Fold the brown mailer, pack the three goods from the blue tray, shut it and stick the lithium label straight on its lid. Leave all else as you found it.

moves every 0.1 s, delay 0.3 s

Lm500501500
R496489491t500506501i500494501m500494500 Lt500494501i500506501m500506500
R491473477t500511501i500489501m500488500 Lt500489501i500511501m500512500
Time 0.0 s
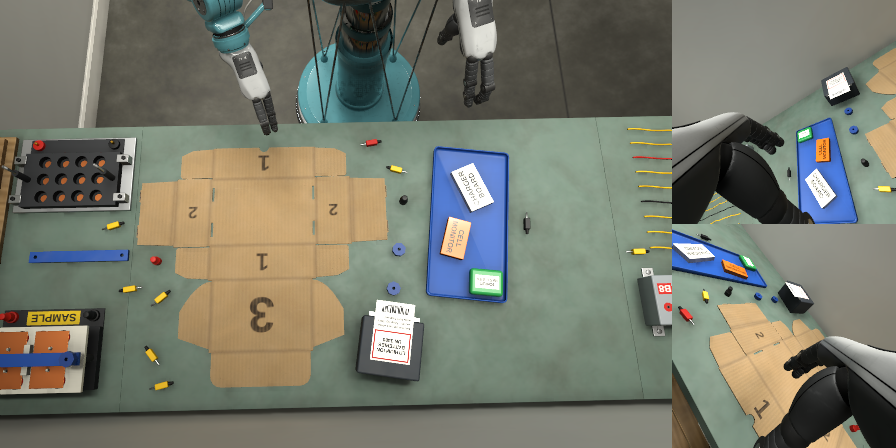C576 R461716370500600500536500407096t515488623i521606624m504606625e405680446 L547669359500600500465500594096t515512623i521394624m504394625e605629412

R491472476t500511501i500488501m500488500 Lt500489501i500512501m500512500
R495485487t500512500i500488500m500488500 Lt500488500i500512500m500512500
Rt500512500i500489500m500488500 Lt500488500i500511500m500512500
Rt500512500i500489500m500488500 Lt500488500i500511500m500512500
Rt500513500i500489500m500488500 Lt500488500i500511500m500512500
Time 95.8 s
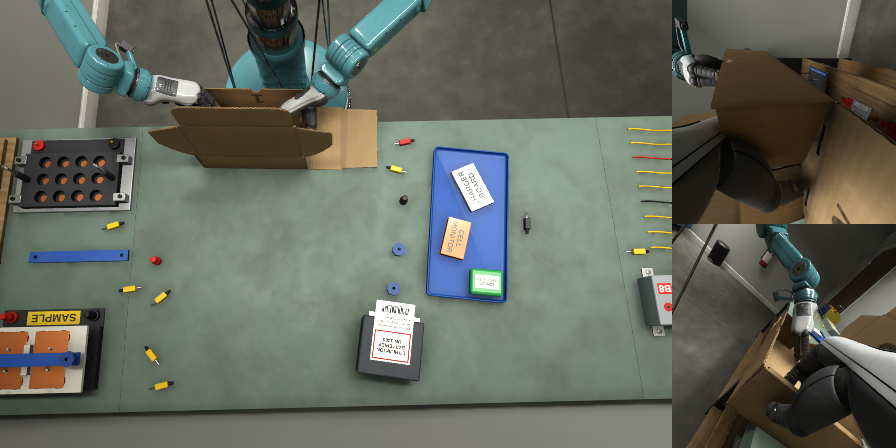C576 R424739377520598498598480491003t516538623i516567625m506544568e352697436 L477748361498569428600503500000t515466624i521451625m505450624e550702445

R502504499501500513500t500491501i500503500m500500503
R500504499501500507500t500490501i500503499m500501505
R499504499t500491501m500501506
Rt500494501i500501500m500501507
Rm500501508
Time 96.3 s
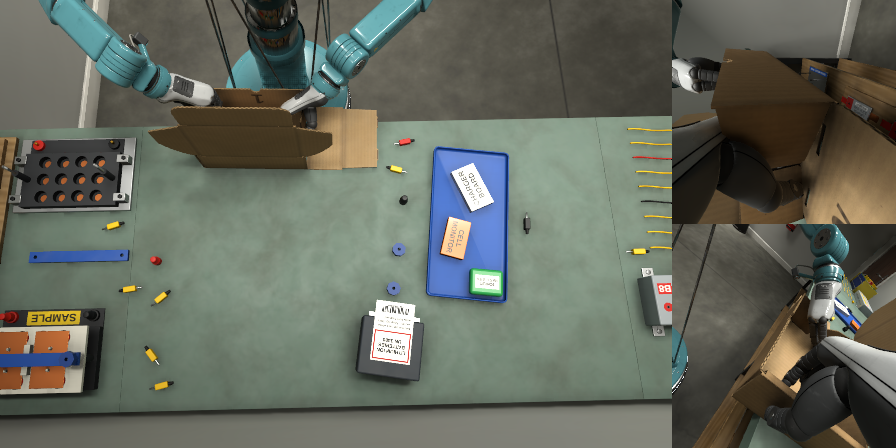C576 R425740377495600500599505492012t516531623i515572626m506544567e355695428 L477748361498569428600503500000t515466624i521451625m505450624e550702445

Rm499502508
Rt500499500i499498500m499501508
Rt500503500i499500500m499500507
Rt500505500m500500505
Rm500501504
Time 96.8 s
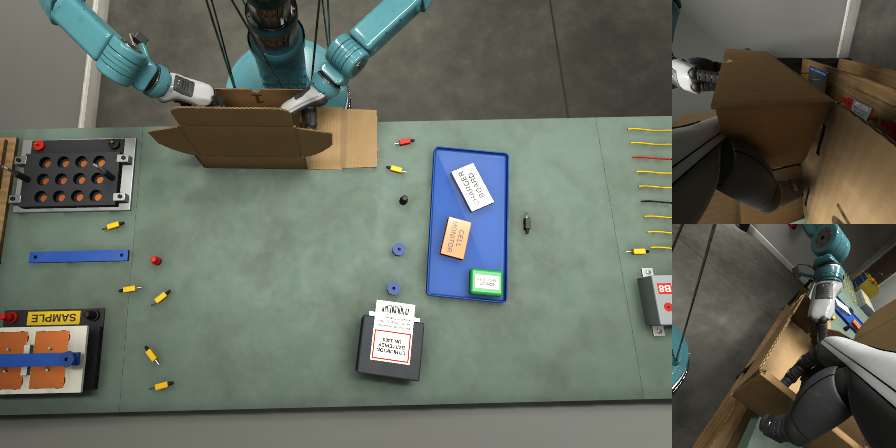C576 R425739377494600500599506492021t515524624i515575625m506544570e356695428 L477748361498569427600503500000t515466624i521451625m505450624e550702444

Rt500504500
Rt500504500i501499500
hold
Rt499503500
Rt500503500i500499500
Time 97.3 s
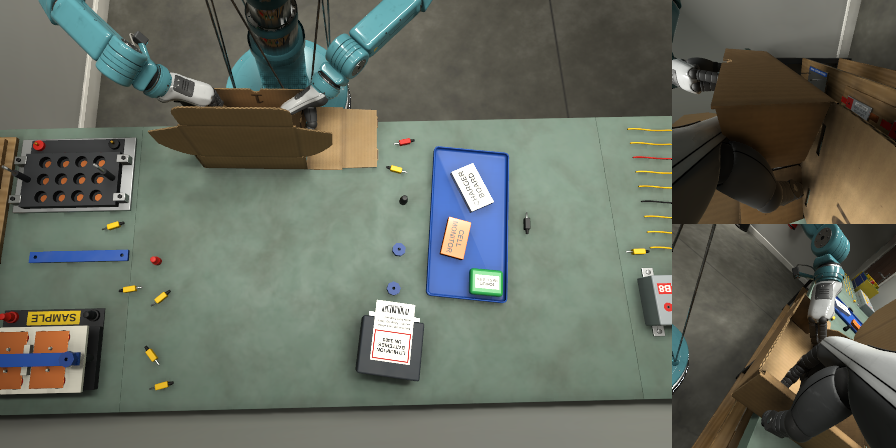C576 R425739377494600500599506492016t516529624i515576625m506543570e356695428 L477748361498569428600503500000t515466624i521451625m505450624e550702444

Rt500503500
Rt500503500
Rt500503500
Rt500503500
Rt500503500
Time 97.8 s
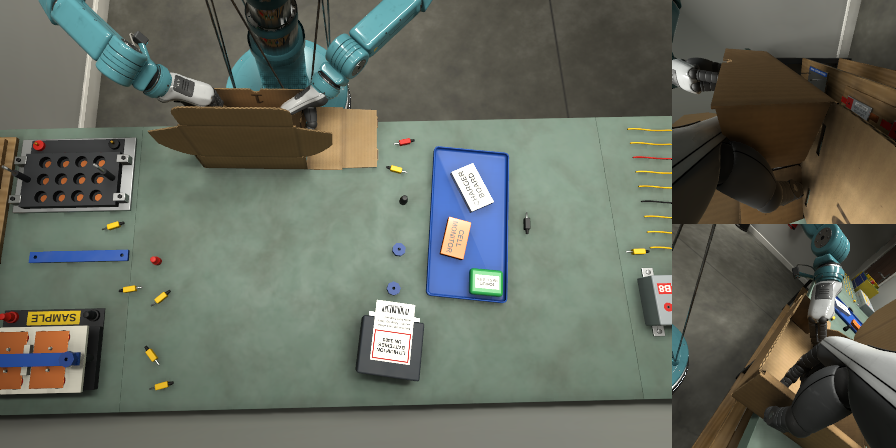C576 R425739377494600500599506492011t515534624i515576626m506543570e356695428 L477748361498569428600503500000t515466624i521451625m505450624e550702444

Rt500504500
Rt500505498i500493499m500501504
Rt501506498i501492499m500501502
Rt501507497i501490498m500501501
Rt501508497m500500501
Rt501510497i501492499m500500501
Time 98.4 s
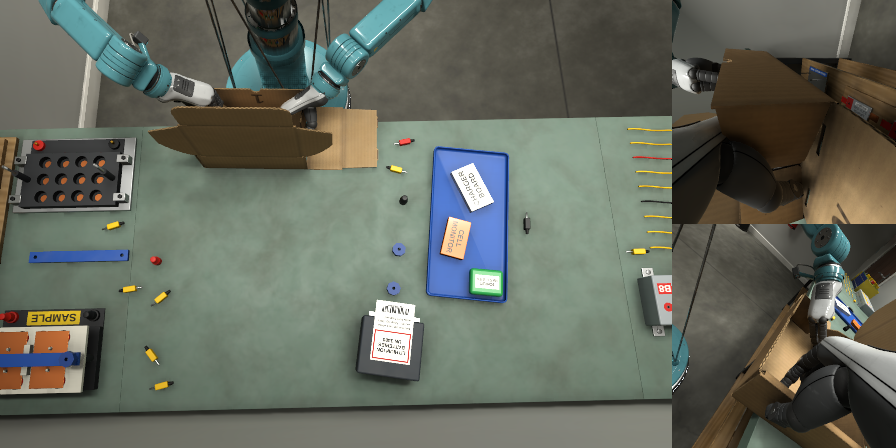C576 R425739377494600500599506492007t515537624i515575625m506543570e356695428 L477748361498569428600503500000t515466624i521451625m505450624e550702444

Rt501511496i501493499m500500501
Rt501512496i501493499
Rt501514495i501492498m500499500
Rt502515495i501491498m500499500
Rt502516494i501491498
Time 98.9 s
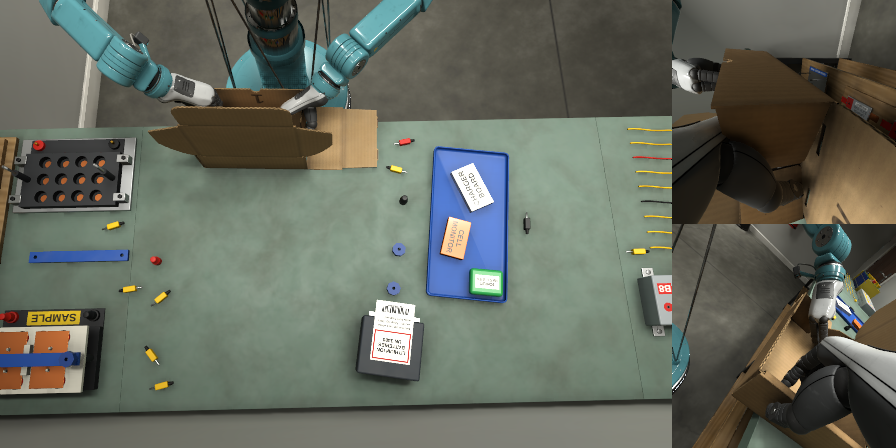C576 R425739377494600500599506492004t515537624i516569625m506544568e356695427 L477748361498569428600503500000t515466624i521451625m505450624e550702444

Rt502517494i501491498
Ri501490498
Rt502518493i501489497
Rt502519492i501488497m500499500
Rt502520492i501487497m500500499
Rt503521491i502486496
Rt503522491i502485496
Rt503523490i502483495
hold
Rt503524489i502481494m500499499
hold
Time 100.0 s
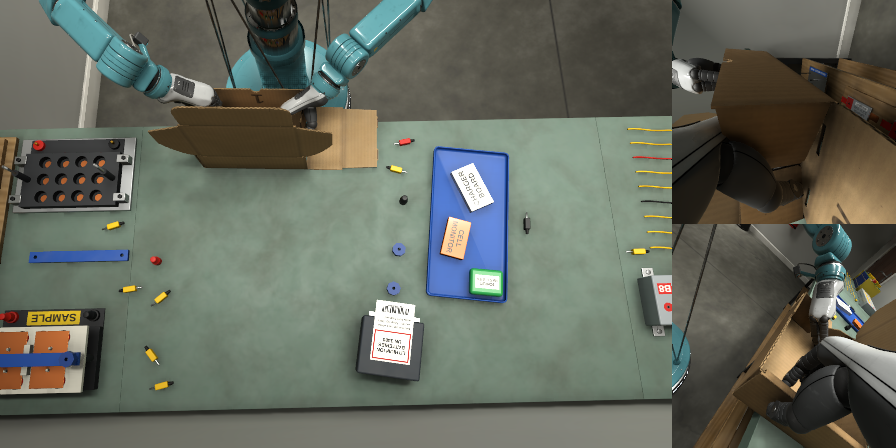C576 R424740377494600500599506492002t515539624i516568624m506545567e356695427 L477748361498569428600503500000t515466624i521451625m505450624e550702444

R499502500500501498500t504526488i503480494m500500499
R498501499500501496500t504527487i503479493
R498500499500500495500i503478493
R499500499500500494500t504527487i503476492m500500499
R498500500499500492500t505528486i504475491
R498500500499500491500
R498500499499500490500t505529485i504473490
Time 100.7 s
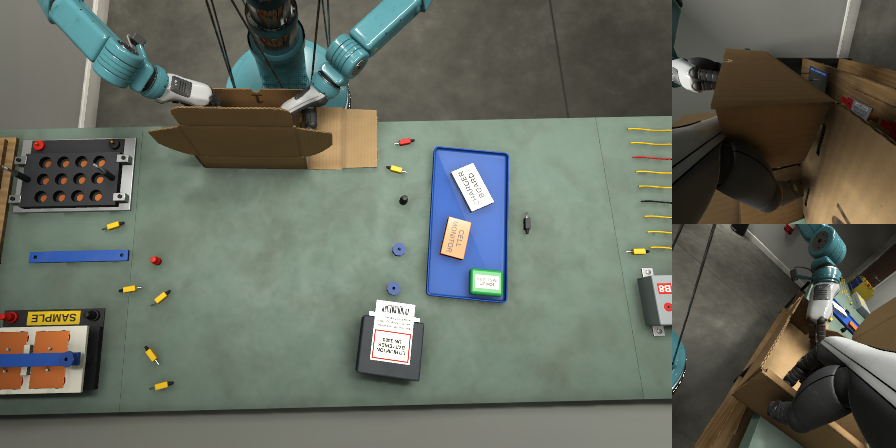C576 R424740377498600500600502492001t515540623i515568624m506545565e355695429 L477748361498569428600503500000t515466624i521451625m505450624e550702445

R499500499499500490500i504472489m500500499
R499500499499500490500t505530484i505471489
R498500499500501490500
R499501500500500490500t503531483i499469487m500500499
R499502501499499493500t501533481i489470486
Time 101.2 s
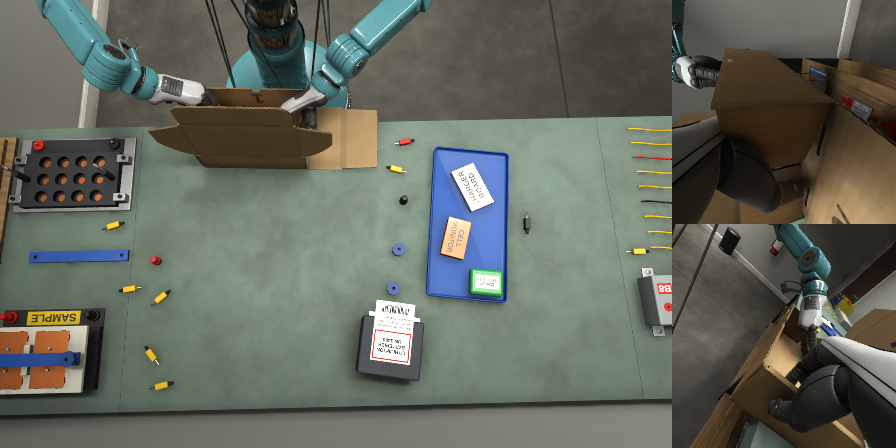C576 R424740377515599498598485492000t516541623i517568625m506545564e352696435 L477748361498569428600503500000t515466624i521451625m505450624e550702445

R499501500499499496500
hold
Rt511532482i503470487
hold
hold
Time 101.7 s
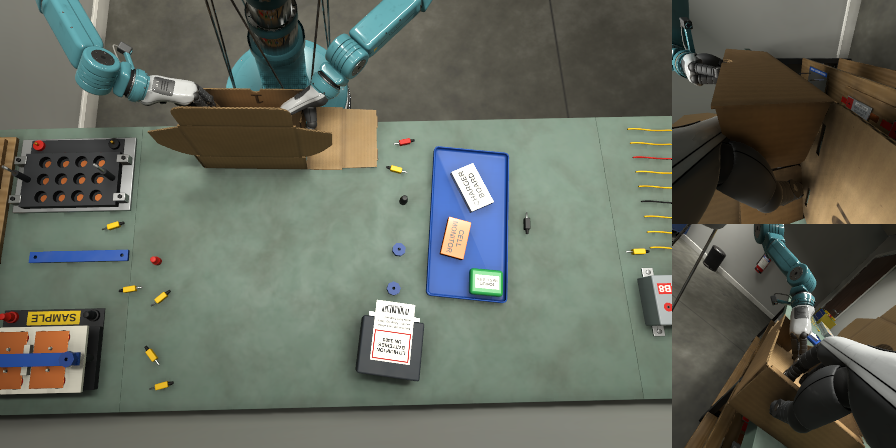C576 R423740377527596497596473492000t512542623i518567625m506545563e351697438 L477748361498569427600503500000t515466624i521451625m505450624e550702444

R503501498501500506500t509525487i504477492
R504502498501501513500t503509497i501492498
R505502498501501516500t500499500i500501500
R505503498502501517500i500502500
R504504498502500517500t500500499i500503500
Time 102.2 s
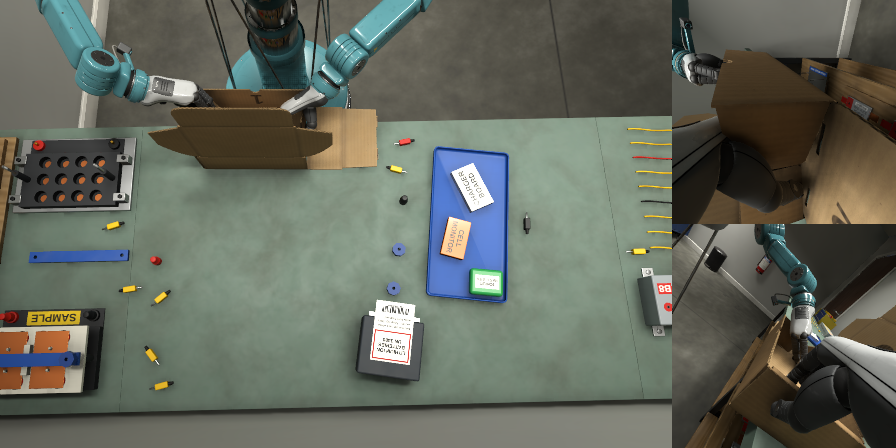C576 R423739377525597498597475493000t512541623i515567624m506545563e351697437 L477748361498569427600503500000t515466624i521451625m505450624e550702444

R504504498502500516500t500500499i500502500
R502503499501500511500t501494500i500505500m500500502
Rt502486501i500506501m500500503
Rt503484501i500507501m500499509
Rt502490501m500499507
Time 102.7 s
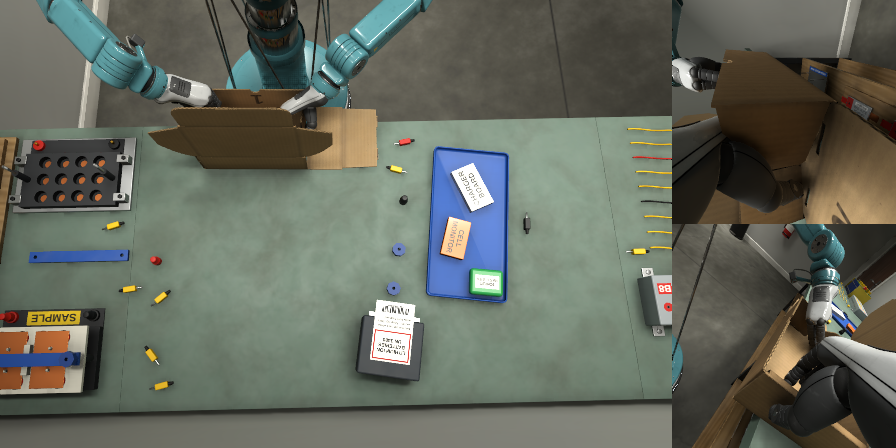C576 R424740377497600500600503492006t512537623i515571624m506545563e355695428 L477748361498569427600503500000t515466624i521451625m505450624e550702445

Rt502497500i501503500m500500512
Rt501501500m500501511
Ri501500500m499502512
Rm499502510
Ri500497500m499503510
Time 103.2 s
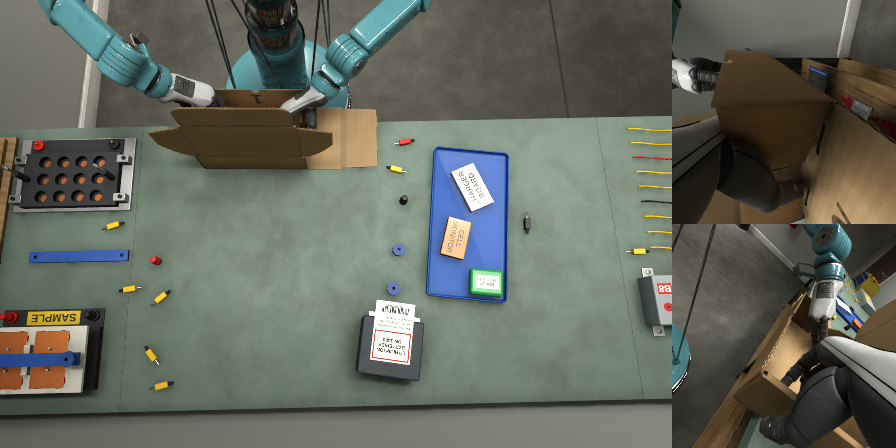C576 R425739377494600500599506492024t515522624i515580625m507543568e355695427 L477748361498569427600503500000t515466624i521451625m505450624e550702444

Rt500502500i500501500m500502505
Rt500503500i499501500m500502502
hold
Rt500503500m500501502
hold
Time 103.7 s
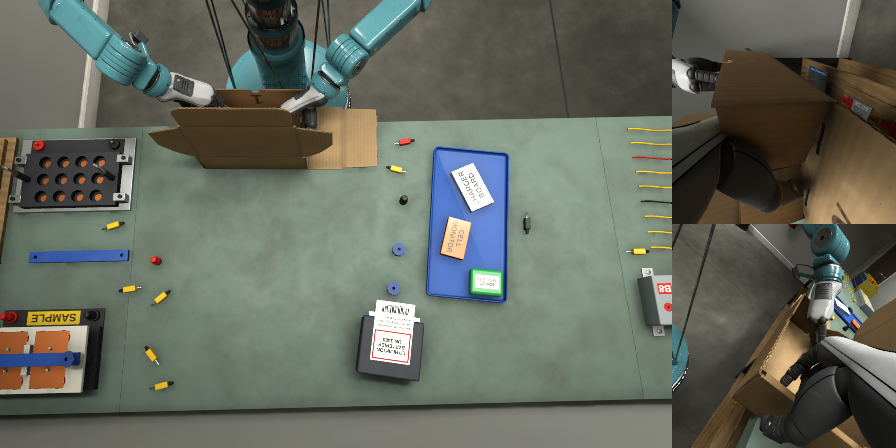C576 R425739377494600499599506492022t515524624i516581625m506542573e355695427 L477748361498569427600503500000t515466624i521451625m505450624e550702444

Rt500502500
Rt500502500
hold
Rt499502500
Rt499502500
Rt500502500
Rt500502500
Rt500502500
hold
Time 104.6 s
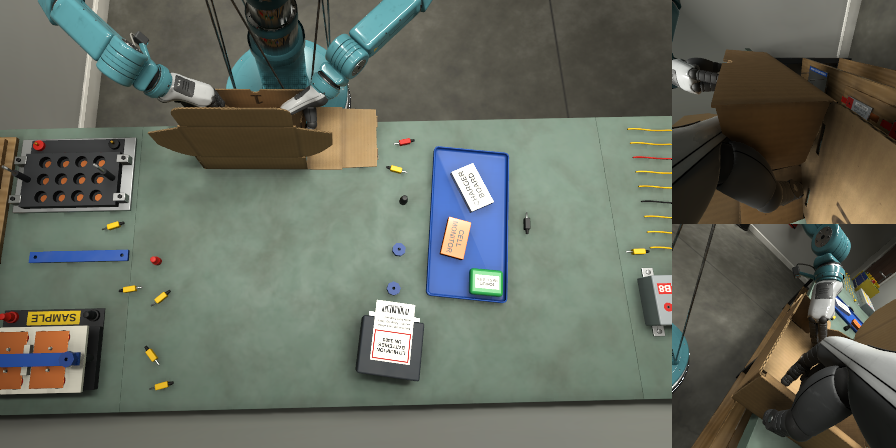C576 R425739377494600500599506492017t515531624i515582625m506543571e355695427 L477748361498569427600503500000t515466624i521451625m505450624e550702444

Rt500502500
hold
Rt500502500
Rt500502500
hold
Rt500502500
Rt500502500
Rt500502500
Rt501506498i501491500m500500503
Rt502520492i502476496m500501500
Rt504532484i504464490m500501498
Rt504534482i504469490m500500497
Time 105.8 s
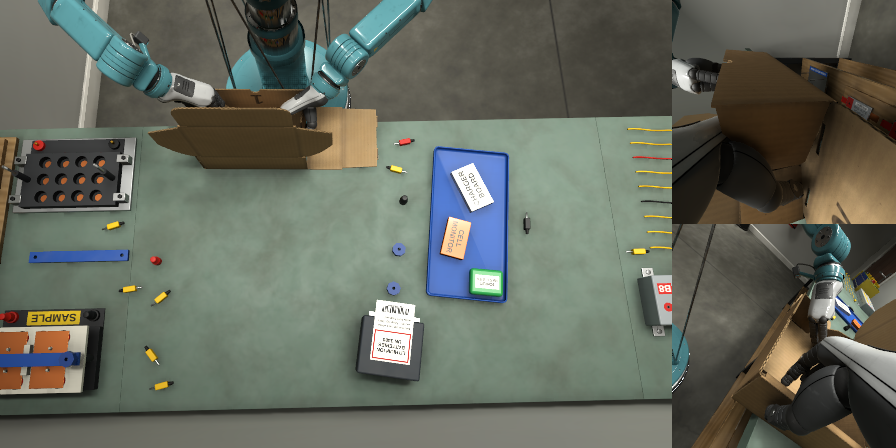C576 R425739377494600500599506492012t515535624i515582625m506543571e355695427 L477748361498569427600503500000t515466624i521451625m505450624e550702444

Rt505538480i504474491m500500497
Rm500500497
Ri503474490m500500497
Ri503472489m500500497
Rt505535480m500500497
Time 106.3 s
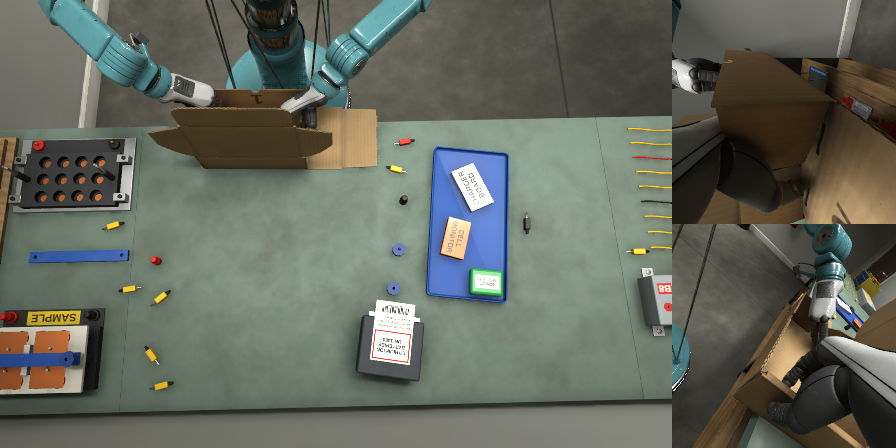C576 R424739377493600500599507492002t515539623i516568624m506544567e355695427 L477748361498569428600503500000t515466624i521451625m505450624e550702444

hold
hold
hold
hold
hold
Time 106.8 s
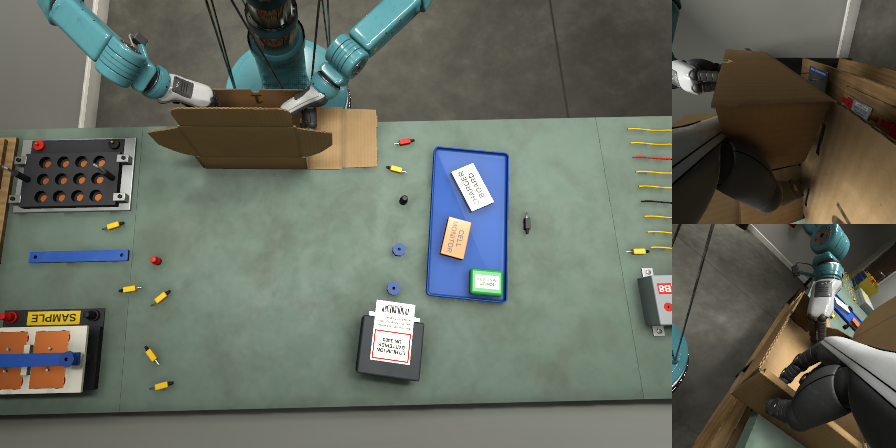C576 R424739376494600500599506491001t518540624i521568625m506545563e355695427 L477748361498569428600503500000t515466624i521451625m505450624e550702445

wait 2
R501504502501498501500 L499508501501500500500t501492498i500503499
R501502501501497501500 L497506499t500498500i500501500
R501501500501496501500t503535480 L496503497502499500500t500501500i500499500m500499500
R502500499501496501500 L495500496t500501500i500498500m500498500
L497495496502499500500t500501499i500497500m500497500
L499488498503499499500t500501499i500497500m500497500
L501478499505499500500t500505499i500489500m500490500
L502472500506500500500t500511500i500484501m500485501
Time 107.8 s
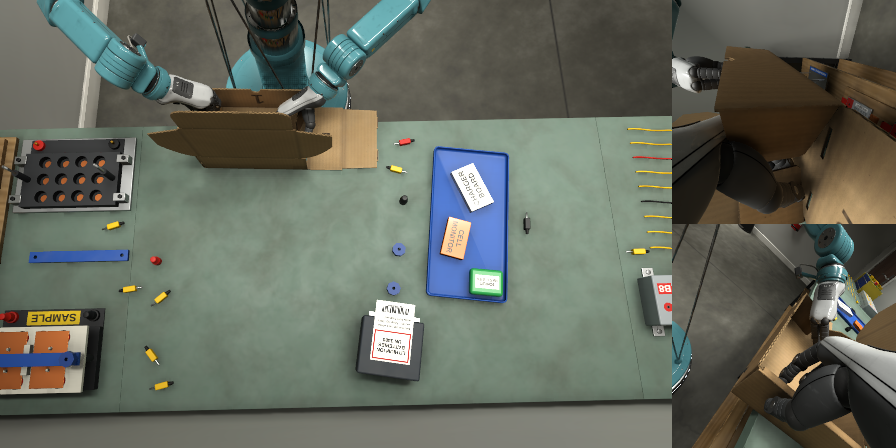C576 R424739376493600500600507494001t520541623i522568625m506545563e356695426 L475747360499570429600503501003t515469625i521450625m505449624e549703444

L502465500508500500500t500511500
L500461500510500501500t500507500i500492500m500492501e503491482
R500500500500499500500t503534480 L497469500512498504500t500501500i500497500
L493483499513496508500t500498500
L491492498513494511500t500496500i500499500
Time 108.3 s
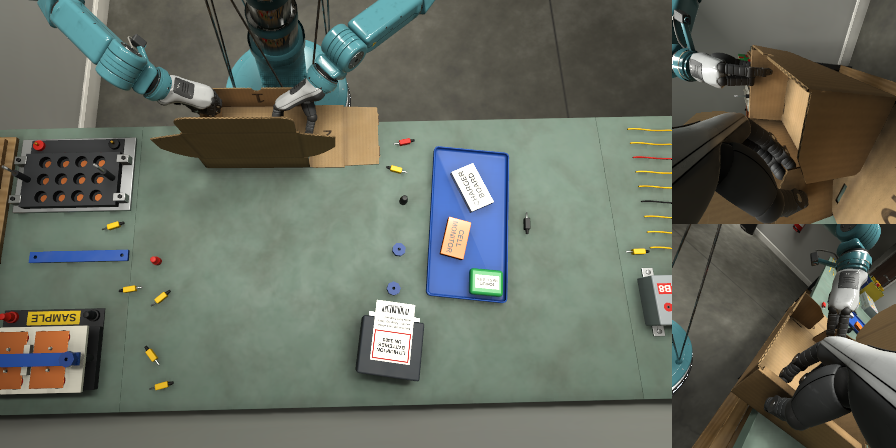C576 R424739376493600500600507495000t520541623i522568625m506545563e356694426 L476736360500577436600502502028t515478624i521435625m505435625e551700439

L490496498514493513500t500496500
L490497498514493513500t500496500
L489498498514494513500
L489499498514494512500
L488499498514494512500
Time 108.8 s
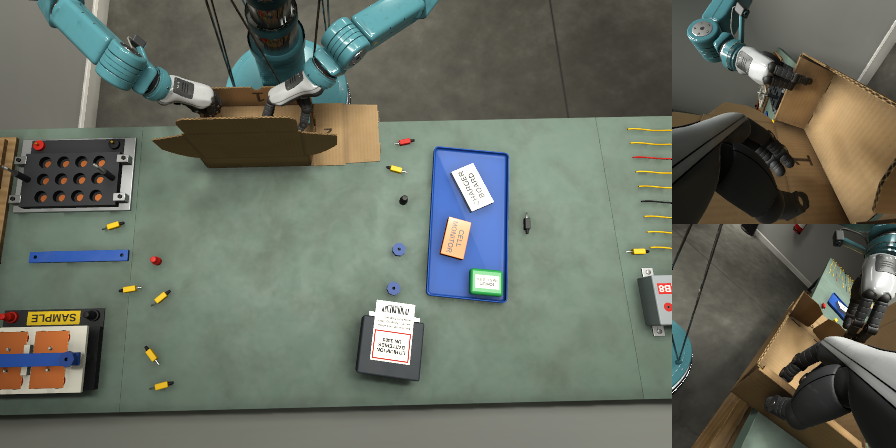C576 R425739376494600500600506496000t521542623i522568625m506545563e356694426 L472727360492589455598515512030t515477624i521432625m505432625e548699433

L489500498513493513500
L487502498513493513500
L480506498509492512500
L470511499504491512500
L461519499499490511500
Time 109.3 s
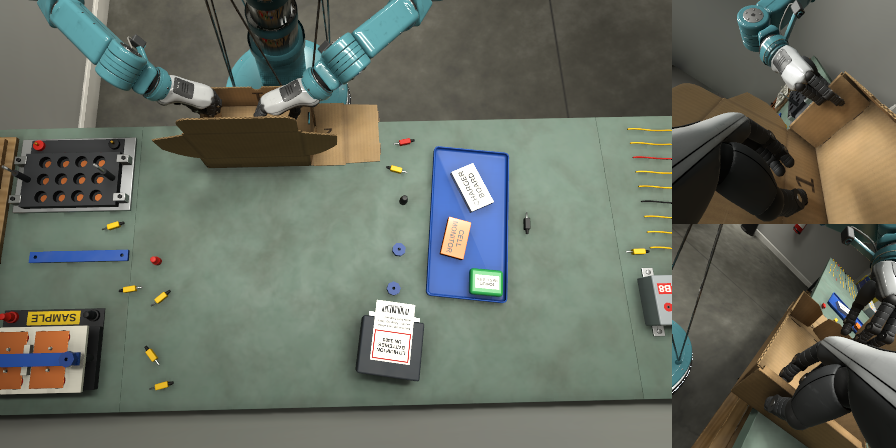C576 R424739376494600500600506496000t521542623i522568625m506545563e356694426 L466726360475594476590532528027t515474624i521432625m505432625e543701432

L458523499496489510500
L471517500496493507500
Rt504533480i498471488 L488507500498497503500
hold
hold
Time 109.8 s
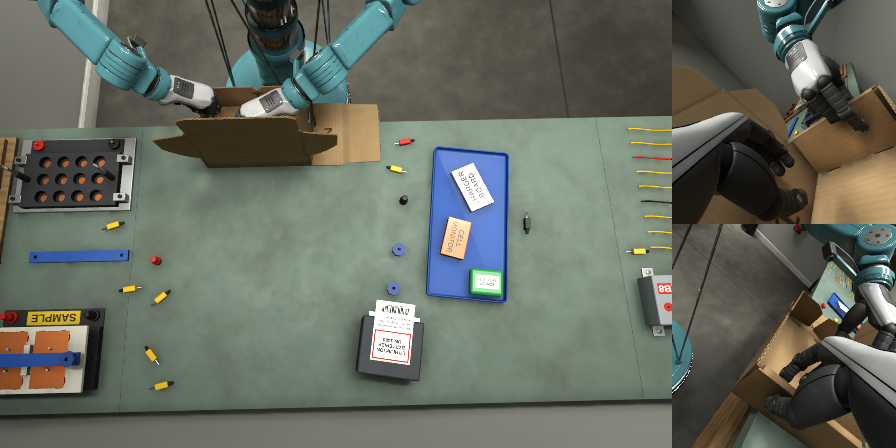C576 R425739376494600500600506496000t521542623i522568625m506545563e356694426 L449733359459588476576547544027t515474624i521432625m505432625e530708437

R499501501t503534480i489472487
hold
Rt507535479
R500501500t512535479i499475490
R500501501i503477491
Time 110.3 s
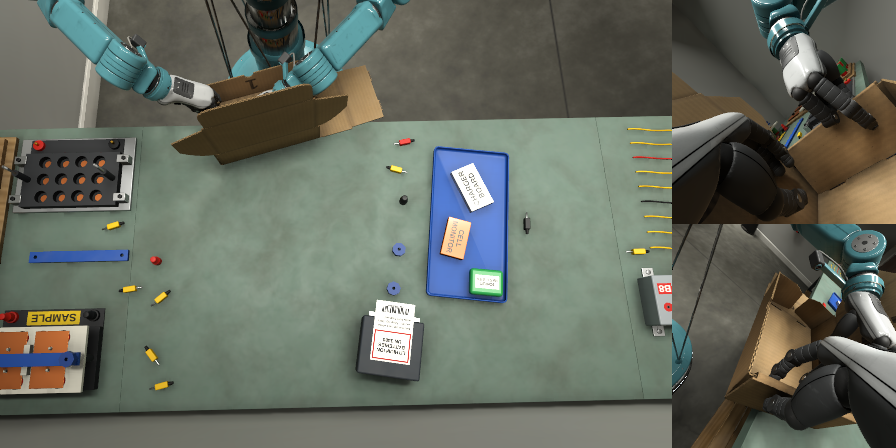C576 R424739376493600500600507496000t520541623i529565624m506545563e356694426 L446735359457587474574550546027t515474624i521432625m505432625e527709438

hold
Rt502530481
Rt498531482i505473490
hold
Rt495530483i502471488 L501502498502500497500t500501500
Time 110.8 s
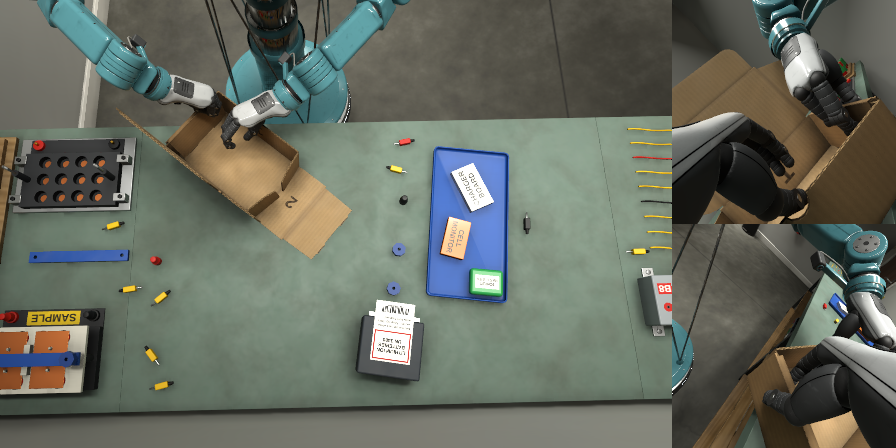C576 R424739376494600500600506496000t527547622i515566624m506545563e356695426 L446735359458587473574550545027t515474624i521432625m505432625e527709438

Ri495471487 L502505495505501491500
L503507492507501487500e497491478
Rt496529483i503473489 L503508491508501486500e498488474
L504509491509501486500
Rt497530482 L504509491509501486500
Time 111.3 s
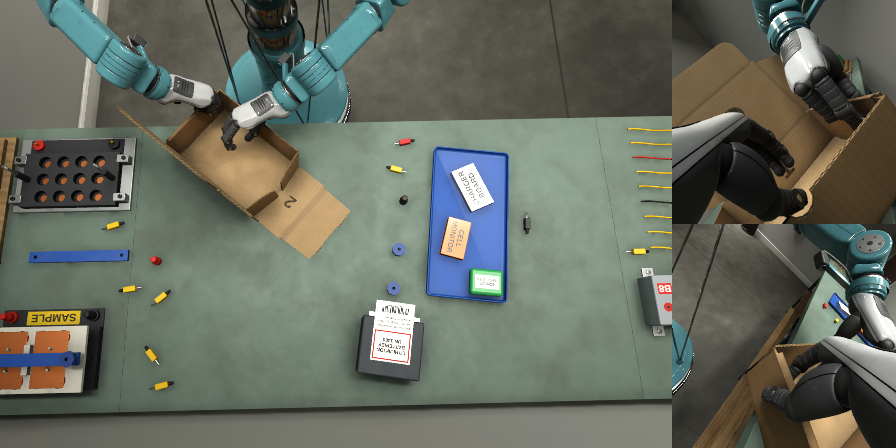C576 R424739377494600500600506496000t527548622i518564624m506545563e356695426 L447736358462590476576545547027t515475624i521432625m505432625e527708436

L504510492508501485500
L506512492508502486500
Rt496529483i505471488 L507514492508502486500
L507515492508501486500
L509512497507497489500
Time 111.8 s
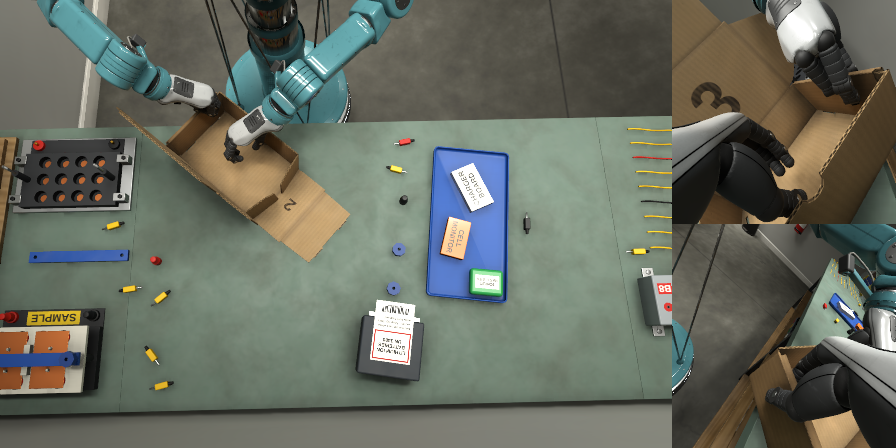C576 R424739376493600500600506496000t524550622i515565624m506545563e356694426 L450741354489599493586514550028t515475624i521432625m505432625e522701421

Rt495529482i504470486 L512506507504490494500
R501501501 L514501514501485498500
R501501500500499501500t493529482 L513500517500483500500
L512500518500482500500
R501501499500499500500 L511501519500482500500
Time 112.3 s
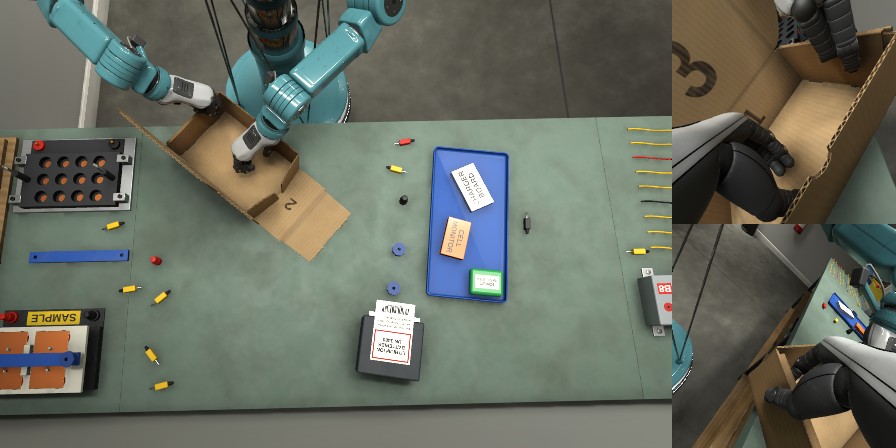C576 R424739376494600500600506496000t525549622i517565624m506545563e356694426 L455747353506600504584493554028t515475624i521432625m505432625e519698417

L510501519500483500500e510511521
R501501500500499500500 L508501519500483500500e508509520
L507500520500483500500e506508520
R501501499 L505500521500483500500e504508520
R501501499500500500500t497531481 L504500520500483500500
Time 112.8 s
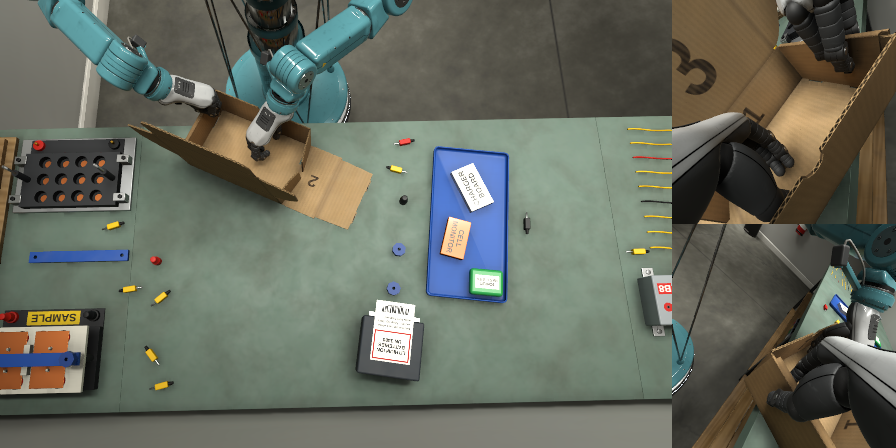C576 R425739376494600500600506497000t521548623i515565624m506545562e356694426 L461747362504600505563493577028t515475624i521432625m505432625e525705429

L503500518500484500500
R500502499500499500500 L502500517500486500500
R501502499 L501500515500488499500t499500500e497505513
L500501511500491499500e500502507
L500501505e501501502
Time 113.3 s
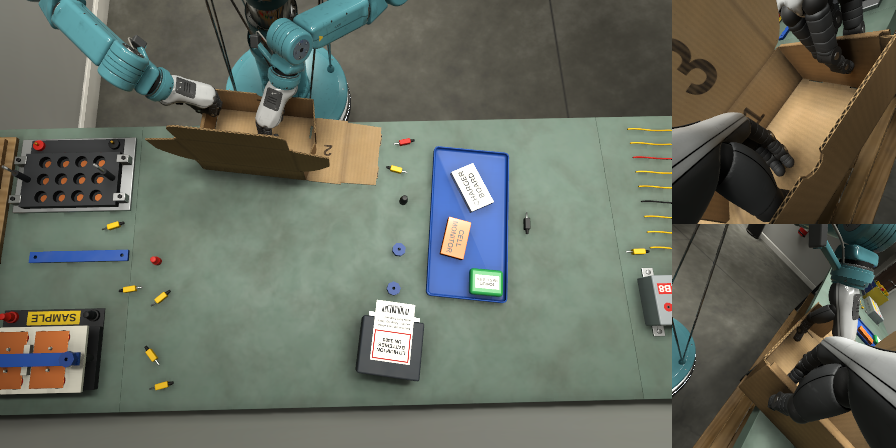C576 R425739376493600500600507499000t517547623i515564624m506546562e357694425 L464747373502600507537493593028t515475624i521432625m505432625e526709439

R501502499500500500500 L500500502500499500500e501500501
L500500500t500500501
R501502498500500499500
R501502499500500499500t502534480i505473488 Lt501500500
hold
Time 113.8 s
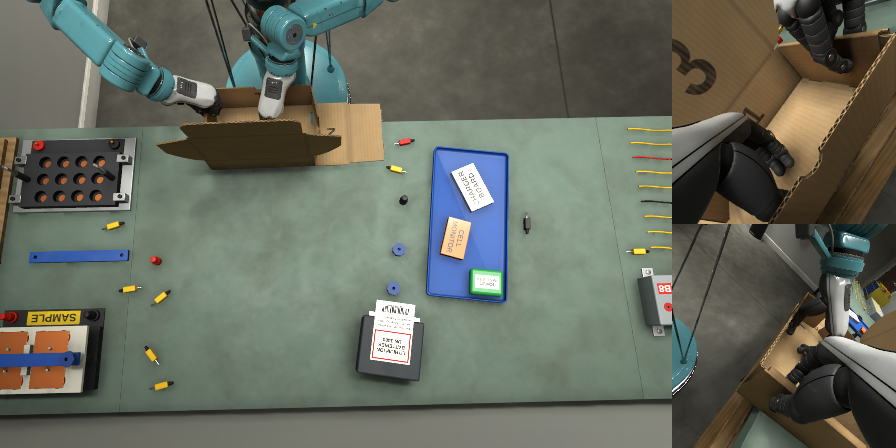C576 R426739376492600500600508500000t516546624i515563624m506546562e357694424 L464747377502600507525493597027t514475624i521432625m505432625e525711443

R501502499500499499500
hold
R501502499
hold
hold
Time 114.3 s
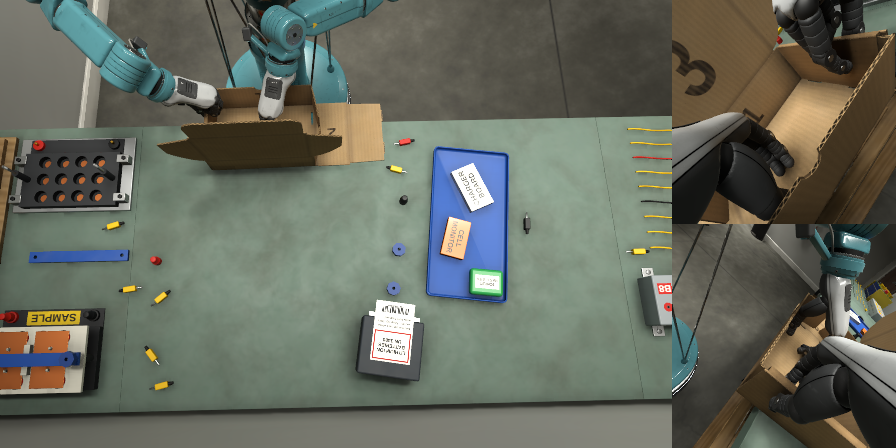C576 R426739376492600500600508502000t516546624i516563624m506546562e358694424 L464747377502600507525493597027t515474624i521432625m505432625e525711443

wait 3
L500500501
Lt501501500
hold
hold
R501502499500501498500t501529484i503478491 L500503499t500501500
R502502499500500496500t500526486i503481493 L500507499
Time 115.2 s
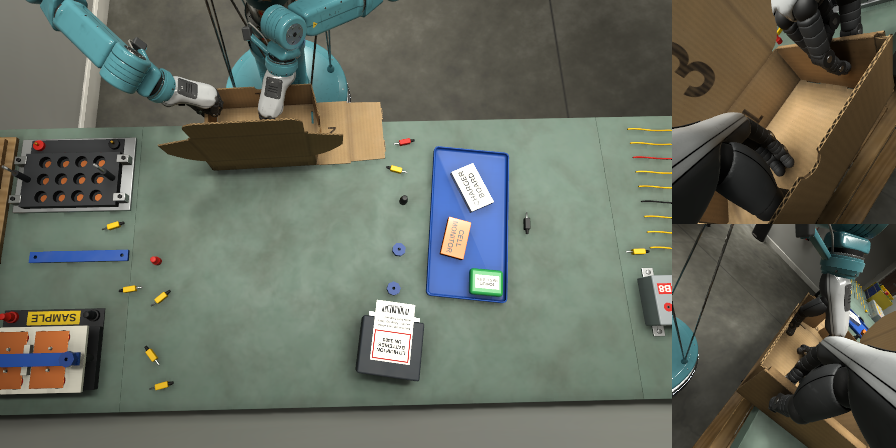C576 R426739376493600500600507502000t516546624i516563624m506546562e358694424 L464747378502600507525493597027t515474624i521432625m505432625e525711443

R502503500500500494500t500524488i503483494 L500509500
R502503500500500494500t500523489i503485495 L500509501
R503506500t500522489i502487495 Lt499499500
R503509500t499522490i501489496 L501509502i501497501m499498501
R503512500t499522490
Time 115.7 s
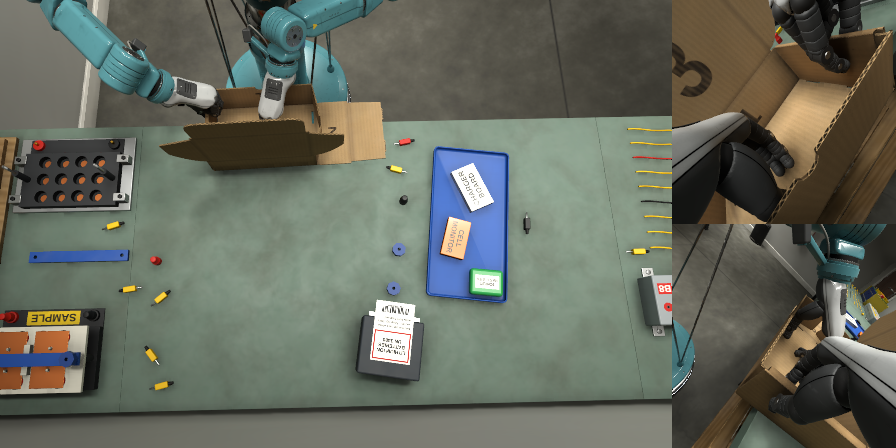C576 R426739376497600499600503502000t516545624i517563624m506546562e357694425 L464748377502600506525494597027t516475624i521433625m505433625e525711443

R503515500t502522490i501488496 Li501496502m499497501
R502518500t502522490
R502520500i501490496m500499501 Li501496502m500497501
Rt502523490i501491497 Li501495502m500497501
Lt500501500
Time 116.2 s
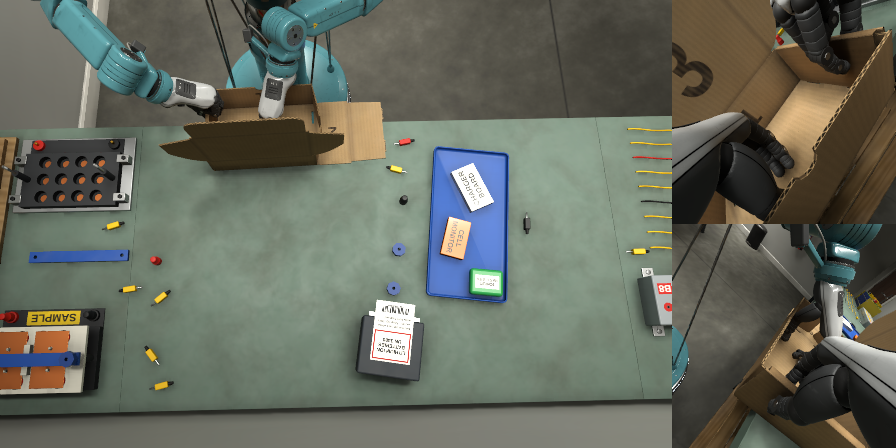C576 R427740375500600498600500502000t515542624i517561623m506546561e357695425 L464748377501600505525495597026t515474624i521434624m504433625e525711444

hold
Li501494501
hold
Li501493501
R500519501t502522491i501495498
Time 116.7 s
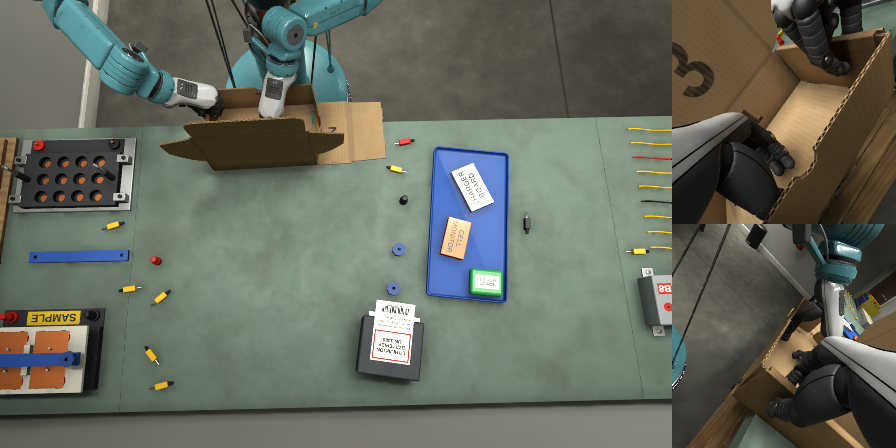C576 R428740375500600497600500502000t516540625i516559623m507546560e358695426 L464748377501600504525496597026t515474624i521434625m504431625e525711444

R500521501t502520492i501497499
R500522501t501519493i500498499 Lt501501500i501492502m501499501
Rt501518494i500499500
Ri499500500 Lt501502500
Rt501518494i500501500 Lt500502500i501491502
Lm500499501
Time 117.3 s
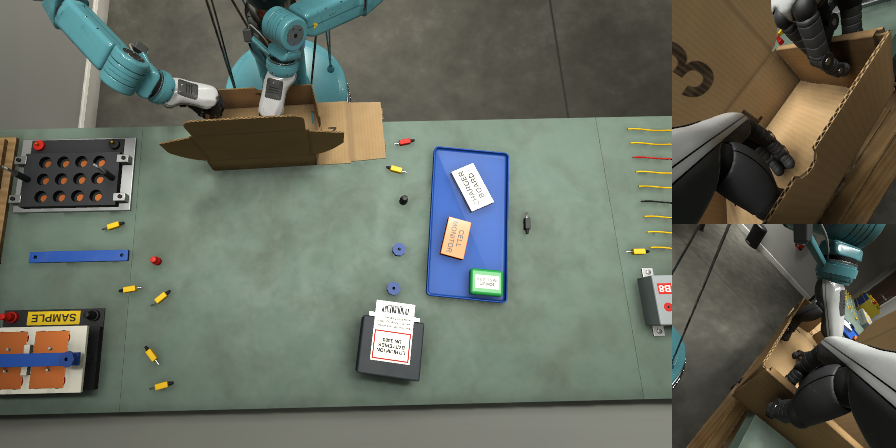C576 R428740375500600497600500502000t515539625i517558622m507545559e358695426 L464748377501600505525495597026t515474624i521433625m504431625e525711444

Rt501518494
Lt500503500i501490501
Lm500500501
R498520501t501517494m500500502 Li501489501
R498516501t501511496i500502501m500499507 L500509502
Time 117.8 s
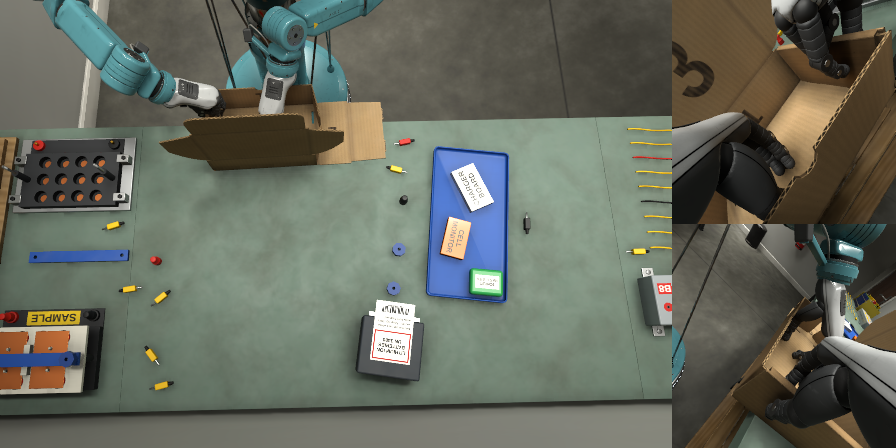C576 R428740375500600497600500502000t515538626i517559622m507545559e358695426 L464748377501600505525495597026t515474624i521434625m504431625e525711444

R498512501t500500498i499503502m500498512
R499508501t500493499i499504503m500498511 Lm499499501
R500505501503500500500t500491499i499503502m500499511 Lt500502500
R499502501t500492500m499500510 Li500490502
R499499501t500496500m499501510
